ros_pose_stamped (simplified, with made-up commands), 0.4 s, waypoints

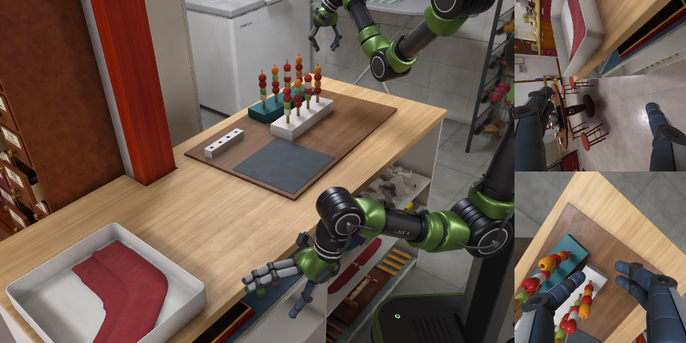R 358 -745 231, -3 -11 -99, -100 -3 3, 41, tips 0 -30 146, 12 29 147, -12 28 147. L 593 352 103, 78 20 -60, -58 -15 -80, 126, tips 0 75 145, 12 -74 147, -12 -74 147. Base. Camera 581 1011 861, 3 -83 -56, -100 0 -6
right_pose: {position: {x: 0.3581, y: -0.7454, z: 0.2313}, orientation: {x: 0.718, y: -0.694, z: 0.029, w: 0.049}}
right_gripper: {position: 0.0413}
right_thumb: {thumb_x: 0.0000, thumb_y: -0.0299, thumb_z: 0.1457}
right_index: {index_x: 0.0115, index_y: 0.0285, index_z: 0.1465}
right_middle: {middle_x: -0.0115, middle_y: 0.0285, middle_z: 0.1466}
left_pose: {position: {x: 0.5926, y: 0.3518, z: 0.1030}, orientation: {x: -0.706, y: 0.548, z: -0.276, w: 0.354}}
left_gripper: {position: 0.1261}
left_thumb: {thumb_x: 0.0000, thumb_y: 0.0752, thumb_z: 0.1454}
left_index: {index_x: 0.0115, index_y: -0.0741, index_z: 0.1465}
left_middle: {middle_x: -0.0115, middle_y: -0.0741, middle_z: 0.1465}
base: {forward: 0.0000, left: 0.0000, turn_left: 0.000}

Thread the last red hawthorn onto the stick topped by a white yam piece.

finished: true
